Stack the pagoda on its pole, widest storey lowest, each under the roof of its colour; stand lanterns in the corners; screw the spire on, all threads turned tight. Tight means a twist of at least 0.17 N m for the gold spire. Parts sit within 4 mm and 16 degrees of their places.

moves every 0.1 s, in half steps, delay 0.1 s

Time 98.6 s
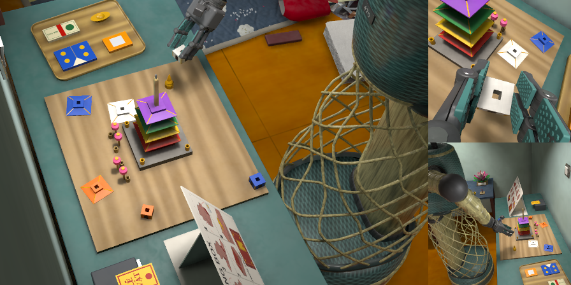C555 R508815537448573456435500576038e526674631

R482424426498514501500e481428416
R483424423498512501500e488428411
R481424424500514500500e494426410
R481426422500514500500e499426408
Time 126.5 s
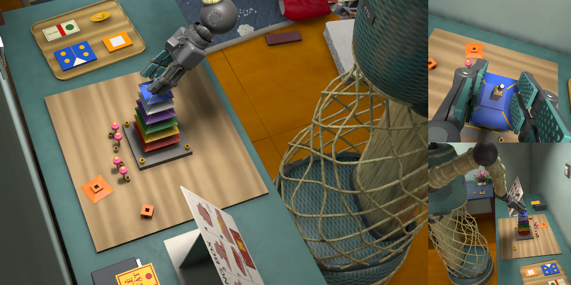C555 R493796493437573474462501593040e512658580

hold
hold
hold
R512490504
R528482510
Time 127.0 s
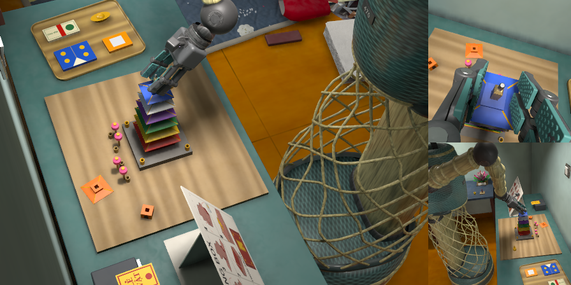C555 R493796493437573474462501593040e512658580

R545472517
R554468518e515472508
R551478502503504495500e511470482
R544492479506510487507
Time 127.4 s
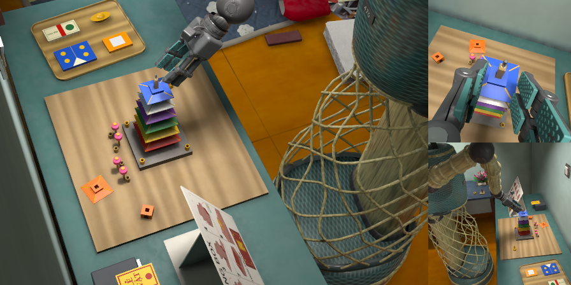C555 R503790497437574474462501593040e514654582

R531512454508516480500
R523528434508520474500
R512544422508520472500
R502552417506520473500
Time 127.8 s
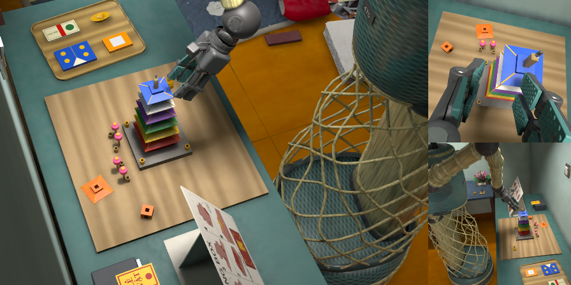C555 R510794486447584486474500597047e514650567

R494558418504520473500
R487562422504518473500e488542420
R480564427503516476500
R475566430501516477500
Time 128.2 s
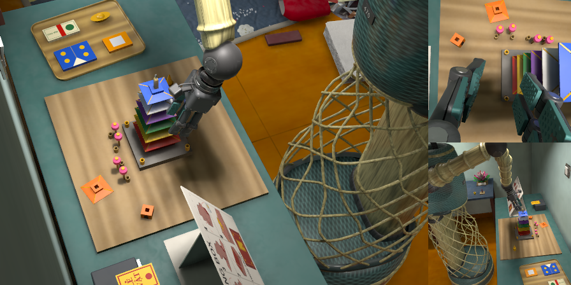C555 R508807469464593496489500599047e511658546

R472570433499516479500
R469572437499514479500
R466572440499514479500
R464572442498514482500
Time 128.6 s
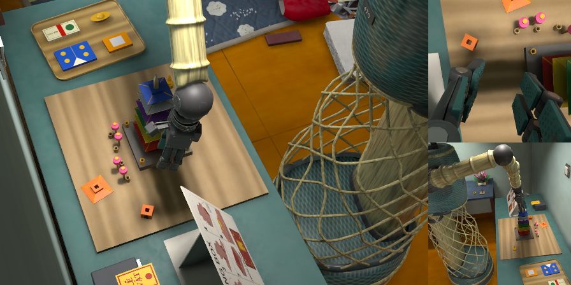C555 R502823454480598501501500600047e507675535

R462574443497514484500
R462574447497514484500
R466566454497512484500
R471558463498510488500
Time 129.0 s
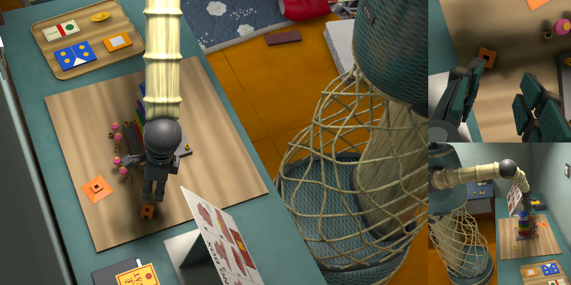C555 R494839441494600501512500599047e505697529

R479540475498506492500
R487524485499504496500
R494508494
R499502498
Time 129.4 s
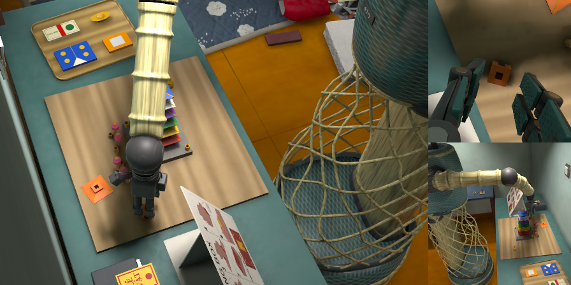C555 R490847436500600500516500599047e505711527

R500498500498500501500
hold
R501502502
R500510500
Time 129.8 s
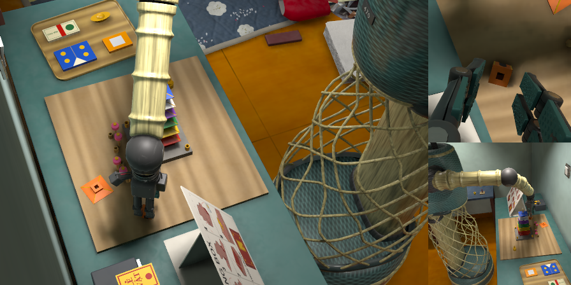C555 R490847435500600500516500599047e505711527

R500520500
R500530500
R500536500
R500530500
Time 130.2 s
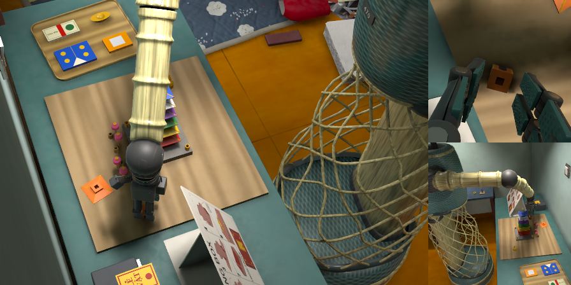C555 R490853435500600500516500599047e505716526

R500520500
R500508500
hold
R500500500500500500478
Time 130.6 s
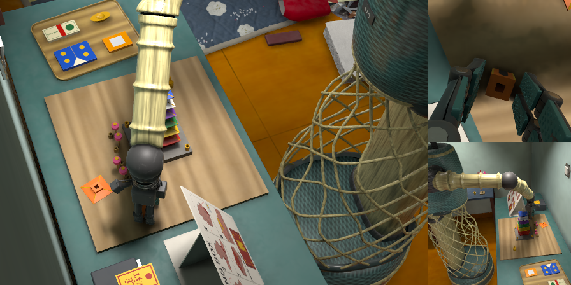C555 R490856435500600500516500599047e506718525

hold
hold
hold
hold
hold
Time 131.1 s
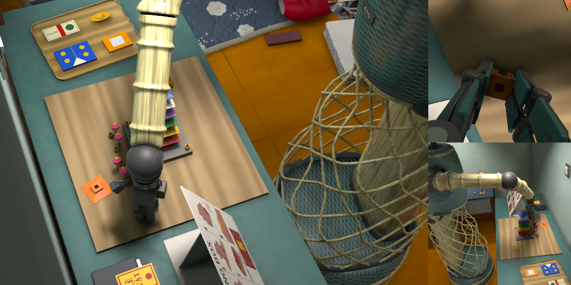C555 R490856435500600500516500599028e506719525

R501482502
R501460504500498500500
R504432518500492500500
R507412534500488500500
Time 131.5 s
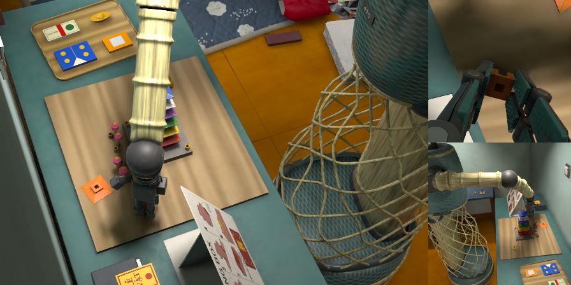C555 R490850436500600500515500599028e505715526

R509404546500486500500
R509404554502484499500
R510408558501482497500
R510408558501482497500
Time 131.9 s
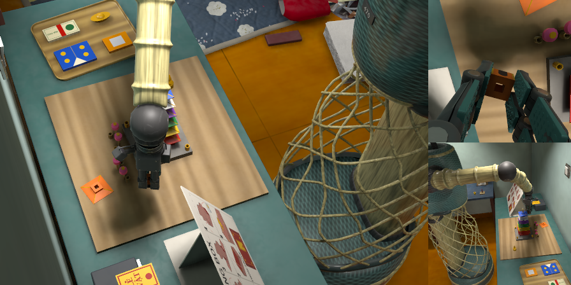C555 R492830447499600499504501600028e503697538

R512408561501482497500
R512410563502484499500
R512410563502484499500
R510410564502482499500
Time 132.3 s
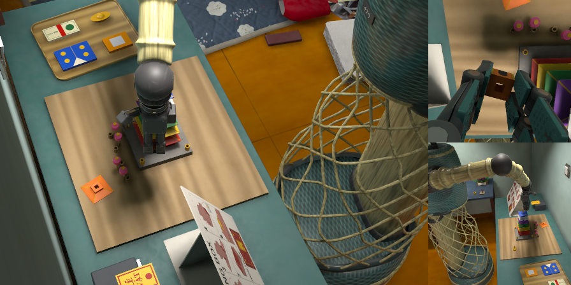C555 R494807462499600499489500599028e504677559

R511414566501482497500
R510414570501482497500
R510420575502482499500
R508426577502482499500
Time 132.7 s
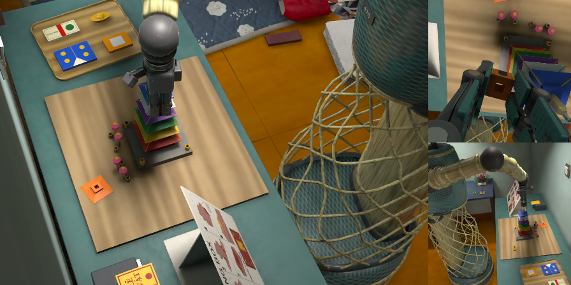C555 R496791475500600499477500597028e507668573

R507446578502482499500
R501466575502482499500
R500486557501486497500
R499500534499492498500
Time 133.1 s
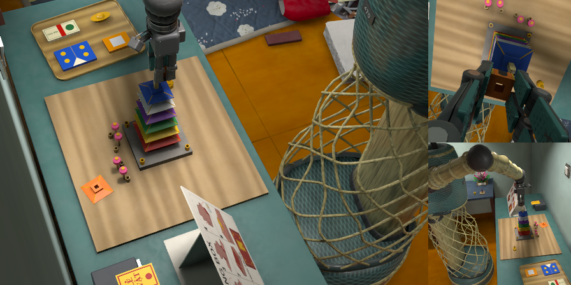C555 R497780492500600500465500593028e514660592

R499504515500496500500
hold
hold
R489502493
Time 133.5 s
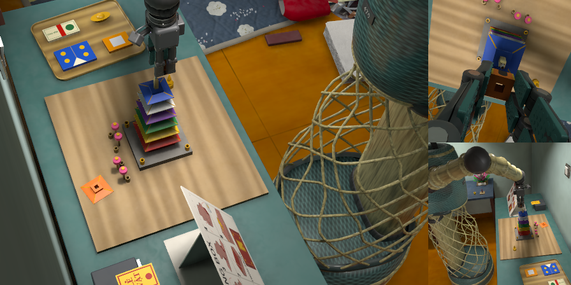C555 R497781495500600499462501592028e515661597

R477508488
R480516490
R492522494
R497524499501500502500
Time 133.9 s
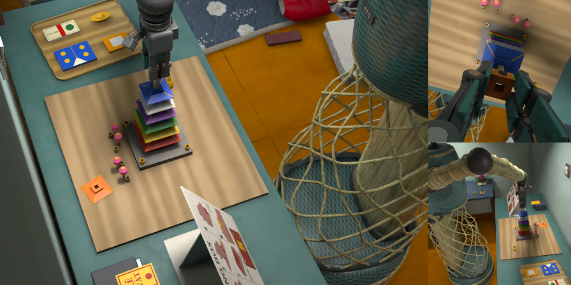C555 R494784493501600500462501593028e513662595

R500528500
R502534499
R500540500
R500536500
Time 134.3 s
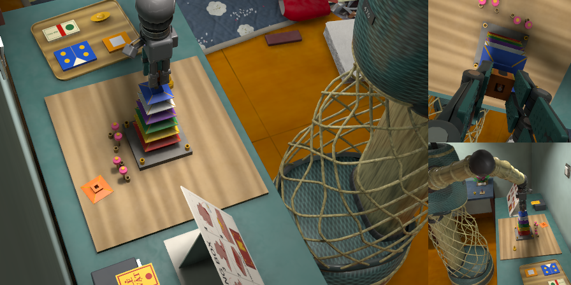C555 R494790493500600500462500593028e512665592

R502524499500500500510
R502512499
hold
hold
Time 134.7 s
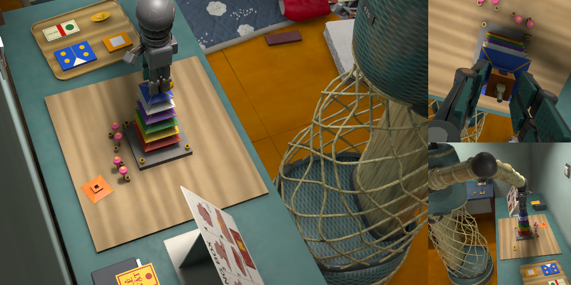C555 R494795493500600500462500593039e510668591

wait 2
R515490506
R531480511
R547470516
R557466515500498500500
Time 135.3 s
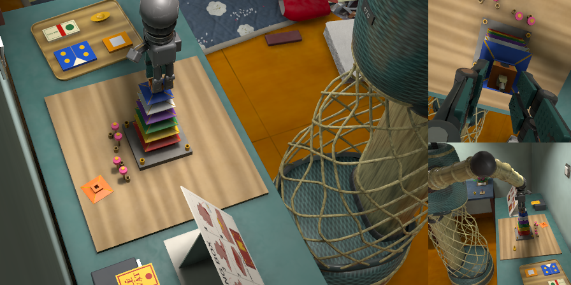C555 R497793494500600500462500593039e511666592

R553472493498496501500
R539486466499492503504
R516508434499488504500
R495530413498486507500
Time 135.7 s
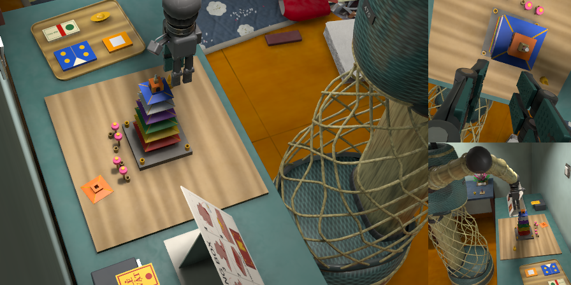C555 R507787493498600499459500591043e513661592

R471548413496488508500
R454558423496488508500
R441564435496490506500
R435566443496490506500
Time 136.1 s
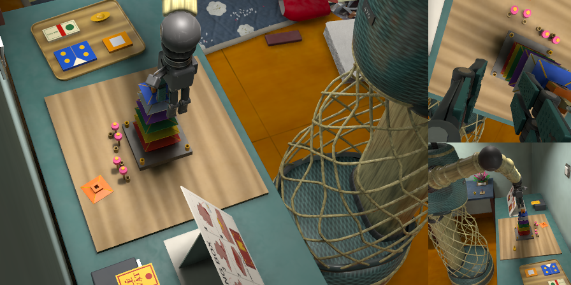C555 R502797475493600497450499587043e508667574

R429570452496492506500
R428572458496492506500
R425576464496492506500
R424576468497494505500
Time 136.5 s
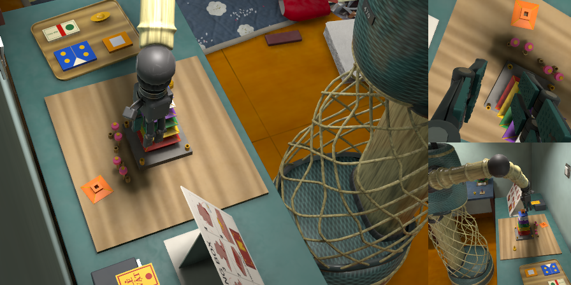C555 R488812464491599494445500583043e503681563

R423576470497494505500
R424574472497494505500
R422576475497496505500
R425576476496496506500
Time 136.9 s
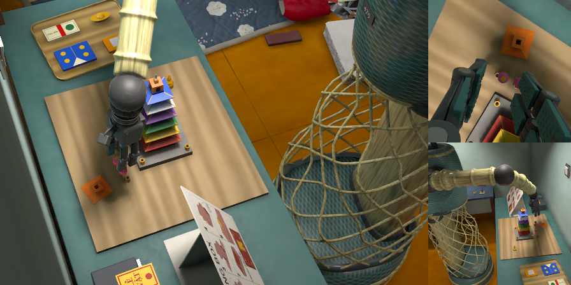C555 R471829456489599492440500580043e501698554

R430570479497496505500
R439562482497496505500
R456544489
R473528494499498503500
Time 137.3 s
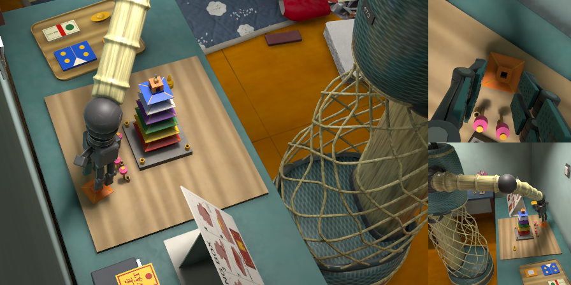C555 R457844451488599490438500578043e501715547

R485512499
hold
hold
hold
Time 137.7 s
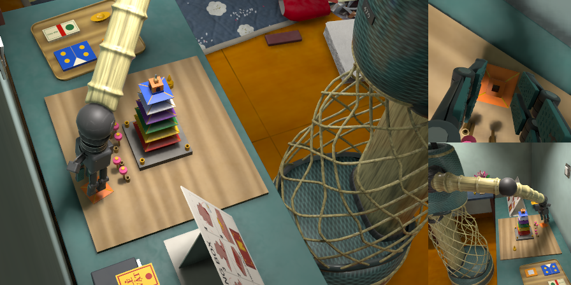C555 R453848450487599489437500578043e502719545

hold
hold
R499506498
R501516497500498500500
R501528497
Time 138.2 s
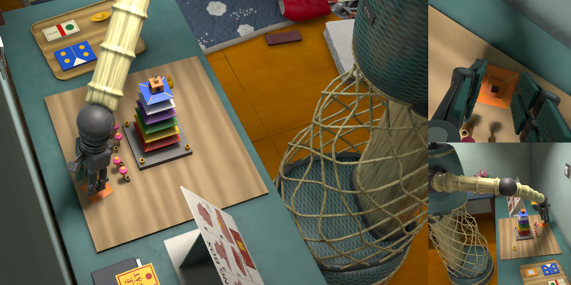C555 R453849450487599489437500578043e502721544

R502532499
R502526499
R500516500
R500506500
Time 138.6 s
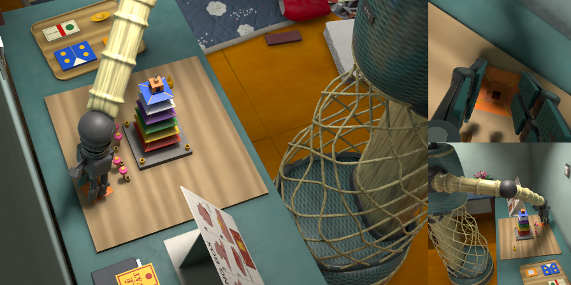C555 R453854450487599489437500577043e502724543

hold
R502500499500500500480
hold
hold
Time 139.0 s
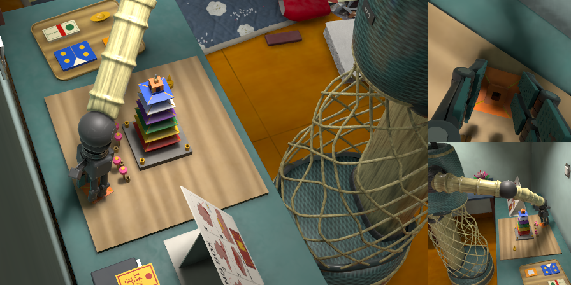C555 R453855450487599489437500577038e502725543

hold
hold
hold
R500482500
R503460501
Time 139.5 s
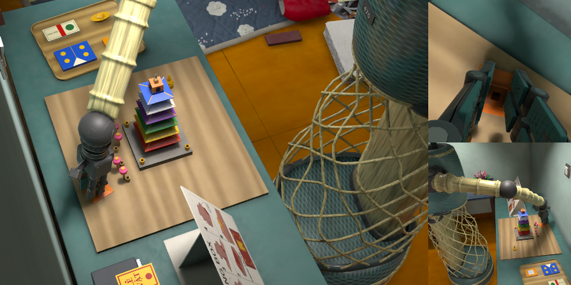C555 R453855450487599489437500577024e502725543

R507432508500502500500
R514412518500504500500
R520400529500506500500
R526400536500508500500
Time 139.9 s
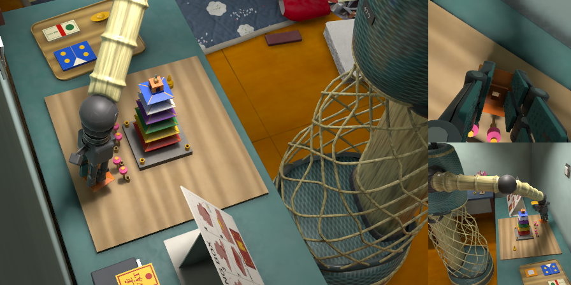C555 R455839453486598489438500579024e501714548

R530404539499510498500
R533404542501510497500
R533406544501508497500
R534408546499508498500
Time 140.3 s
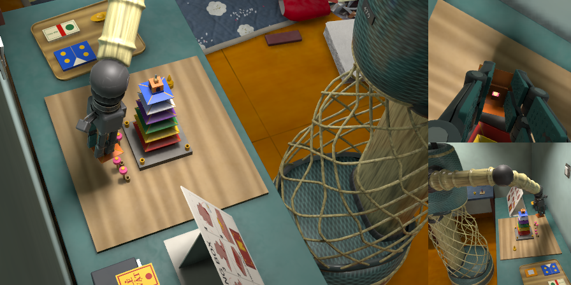C555 R462818462485598490444500583024e501694560

R535408548500510500500
R536410547502510499500
R539412548501510497500
R542414551501510497500
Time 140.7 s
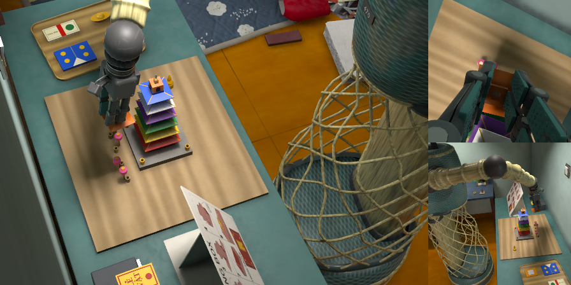C555 R470798472484598491450500586024e505677573

R549420553501512497500
R554430556501512497500
R558452555501512497500
R558474548499510498500
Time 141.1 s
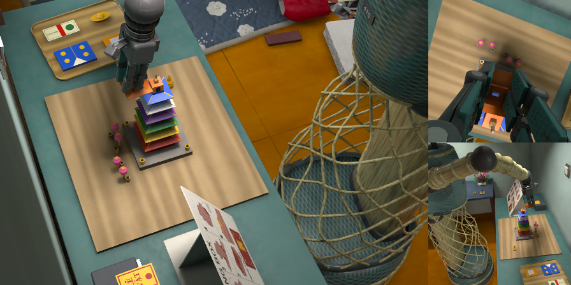C555 R481781484484598492457500590024e511663587

R545494534500508500500
R530504520
R515504508501502497500
hold
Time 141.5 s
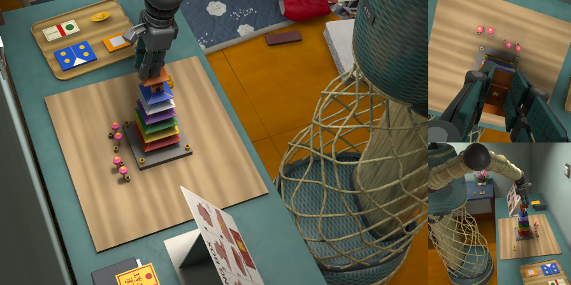C555 R489780491483598493462500592024e515658595

hold
hold
R505506503
R508514506
R506520504
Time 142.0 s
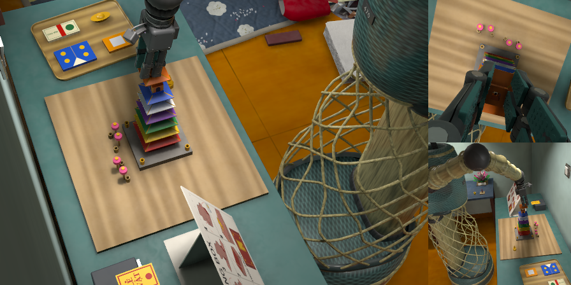C555 R490781491484598493462500593024e515658595

R503522501
R500522500
R500522500
R502520499
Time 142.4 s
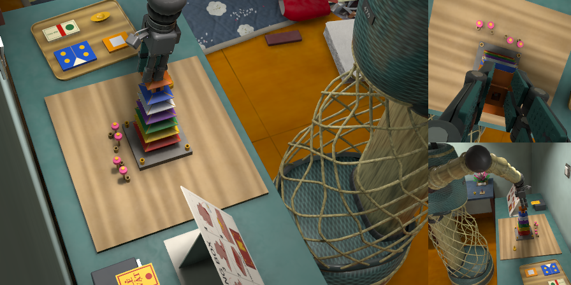C555 R490785492484598493462500592024e514660594

R502518499500500500511
hold
hold
hold
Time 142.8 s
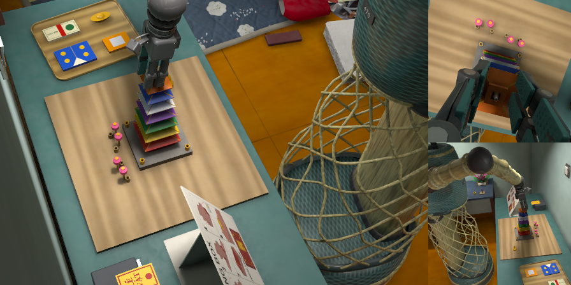C555 R491789492484599493462500593035e513662593

hold
R500500500
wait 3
R511488503
R523476507
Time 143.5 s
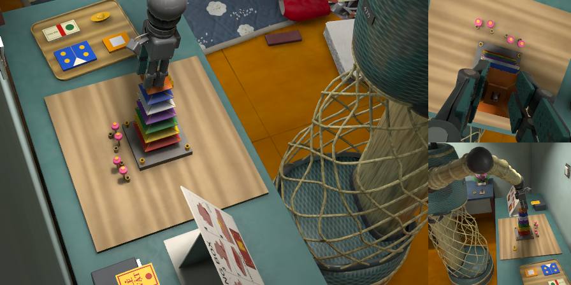C555 R490789492484599493462500593035e513662593

R528466510500498500500
R527464506502494499500
R509470489503484497500
R491480471504474492500
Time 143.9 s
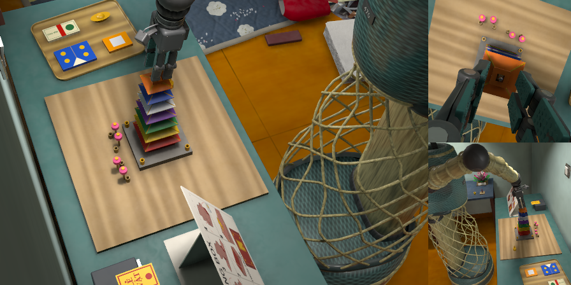C555 R496782494484598493460500592035e516657596

R472494461505468490500e482524476
R465508457506464492500
R462520460506464492500
R460528462508464493500
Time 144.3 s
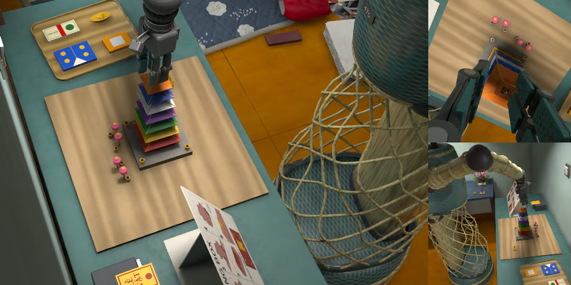C555 R491781486492599494440500580035e513661592

R461536464506466494500
R460546469506466494503
R461558477509464495500
R461568483510464497500
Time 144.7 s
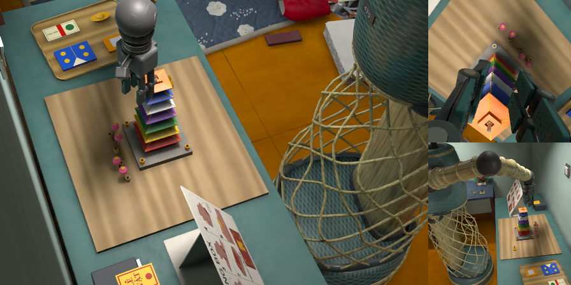C555 R483789478499600498421501561036e507671581

R467578488508466498500
R469586495508466498500
R472594505510464497500
R475600513510464499500
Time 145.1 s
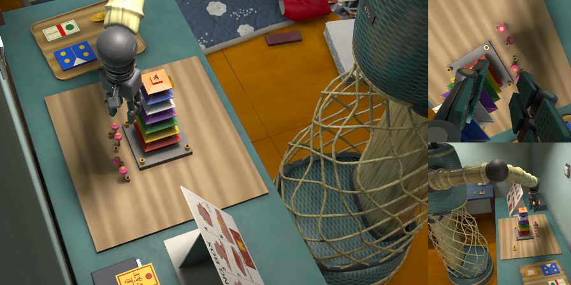C555 R475805476503600505408501538038e503684571

R477604520511466501500
R483602525509468501500
R487588525507472502500
R491574524506476500500
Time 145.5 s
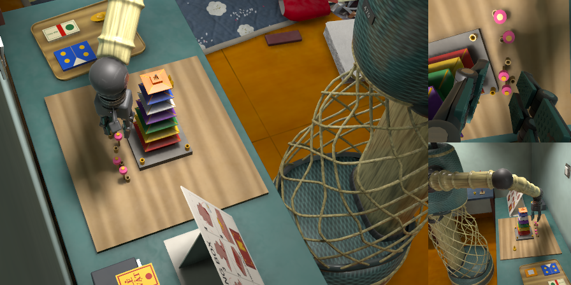C555 R469828479502599513401501513038e501699564

R495552516504482501500
R497532509503490501500
R497512505503496501500
hold
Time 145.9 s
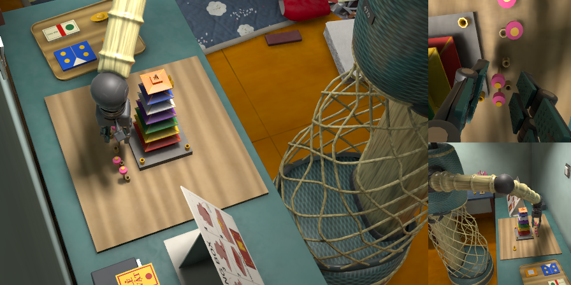C555 R468840483500599517400501499038e500707561

R500498500
hold
R502502499
R502510499500498500500
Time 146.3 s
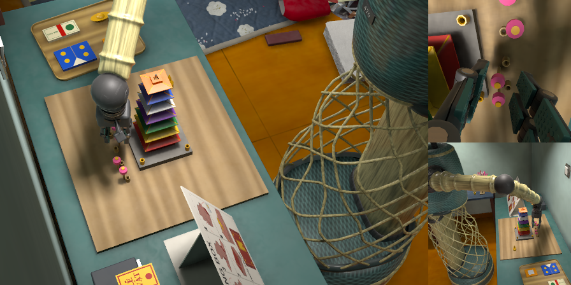C555 R468840483500598517400500499038e500707561

R502520499
R502530499
R500536500
R500530500
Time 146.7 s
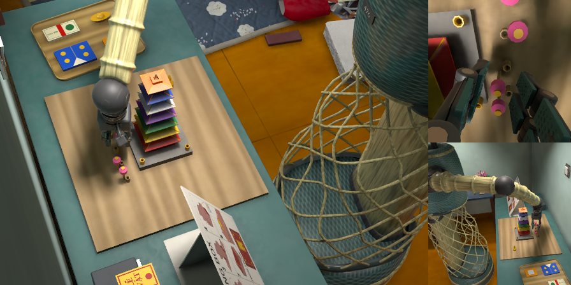C555 R468846483500598517400500498038e500710560

R501520497
hold
hold
R500500500500500500481
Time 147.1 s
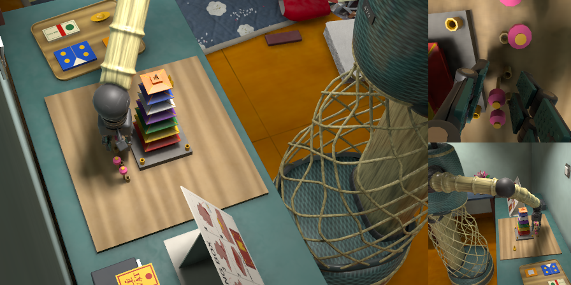C555 R468849483500598517400500498038e500714559

hold
hold
R500498500
hold
